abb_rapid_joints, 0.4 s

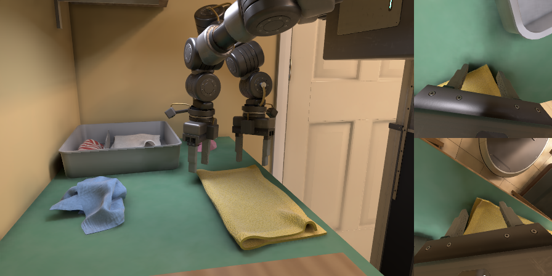R joints 81 15 -123 120 -57 -28 144, 357 -114 39, 5 10 -99, -71 70 4, 71. L joints 78 -18 -113 54 -65 0 -49, 512 -93 41, 5 -4 -100, -57 -82 1, 64. Torso joints 782. Base. Camera 617 674 301, -16 -96 -24, -99 16 0
T_ROB_R: MoveAbsJ [81.4,15.4,-122.6,120.2,-57.1,-27.7,143.5], vmax, fine, tool0;
T_ROB_R: g_MoveTo 70.8;
T_ROB_L: MoveAbsJ [78.1,-17.9,-113.2,54.5,-64.9,-0.2,-49.5], vmax, fine, tool0;
T_ROB_L: g_MoveTo 63.8;
Set_torso [782.4];
Set_base [0.0,0.0,0.0];

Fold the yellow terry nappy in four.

T_ROB_R: MoveAbsJ [78.5,15.5,-123.3,117.1,-55.6,-29.7,140.4], vmax, fine, tool0;
T_ROB_L: MoveAbsJ [75.3,-19.3,-115.3,50.3,-62.7,-0.1,-51.5], vmax, fine, tool0;
T_ROB_L: g_MoveTo 65.7;
